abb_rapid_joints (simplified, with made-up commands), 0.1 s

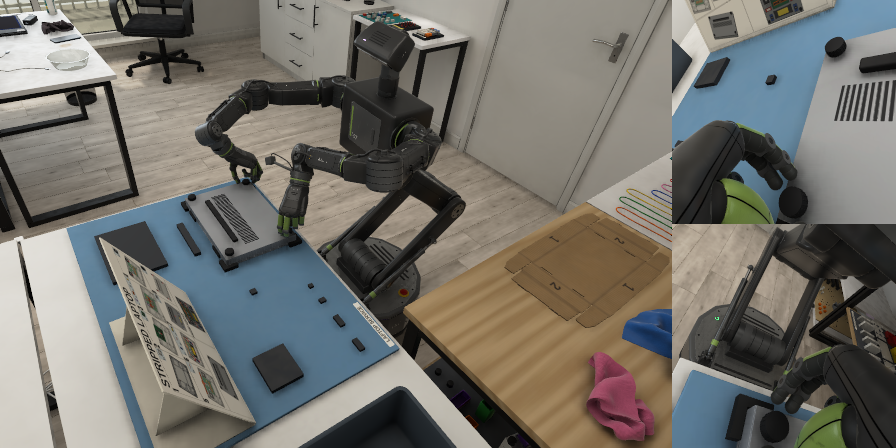R joints 90 24 -92 64 122 -109 -121, 472 -146 59, 0 0 -100, -97 24 0, 35, tips 15 21 124, 24 71 125, 6 72 125, -10 40 66, -21 39 60. L joints 107 30 -111 115 68 -95 127, 469 147 60, 0 0 -100, -74 -68 0, 35, tips 15 -21 124, 24 -71 125, 6 -72 125, -10 -40 66, -21 -39 59. Torso joints 257. Base. Camera 983 1070 954, -46 -62 -64, -83 55 7
T_ROB_R: MoveAbsJ [90.2,23.9,-92.1,64.0,121.9,-109.1,-120.8], v10, fine, tool0;
T_ROB_R: g_MoveTo 35.4;
T_ROB_R: Set_thumb [15.1,21.4,124.0];
T_ROB_R: Set_index [24.0,71.5,125.0];
T_ROB_R: Set_middle [6.1,72.2,125.4];
T_ROB_R: Set_ring [-9.6,40.2,66.2];
T_ROB_R: Set_little [-21.0,38.9,59.8];
T_ROB_L: MoveAbsJ [106.7,29.9,-111.1,114.5,67.8,-94.6,126.9], v10, fine, tool0;
T_ROB_L: g_MoveTo 35.1;
T_ROB_L: Set_thumb [14.6,-21.5,124.4];
T_ROB_L: Set_index [24.2,-71.5,125.0];
T_ROB_L: Set_middle [5.9,-71.6,124.9];
T_ROB_L: Set_ring [-9.8,-40.0,66.0];
T_ROB_L: Set_little [-21.5,-38.7,59.3];
Set_torso [256.6];
Set_base [0.0,0.0,0.0];

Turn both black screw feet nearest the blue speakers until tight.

T_ROB_R: MoveAbsJ [90.1,24.0,-92.1,64.1,121.9,-108.8,-120.8], v10, fine, tool0;
T_ROB_R: g_MoveTo 27.7;
T_ROB_R: Set_thumb [15.1,25.5,125.0];
T_ROB_R: Set_index [24.0,67.5,126.0];
T_ROB_R: Set_middle [6.0,67.2,125.5];
T_ROB_R: Set_ring [-9.6,40.2,65.8];
T_ROB_R: Set_little [-21.1,39.1,59.3];
T_ROB_L: MoveAbsJ [106.5,30.1,-111.3,114.6,67.5,-94.3,126.6], v10, fine, tool0;
T_ROB_L: g_MoveTo 26.8;
T_ROB_L: Set_thumb [14.6,-26.6,124.4];
T_ROB_L: Set_index [24.2,-67.5,125.0];
T_ROB_L: Set_middle [5.9,-67.6,124.9];
T_ROB_L: Set_ring [-9.9,-39.9,65.9];
T_ROB_L: Set_little [-21.1,-39.1,58.6];
Set_base [0.1,-0.1,0.0];
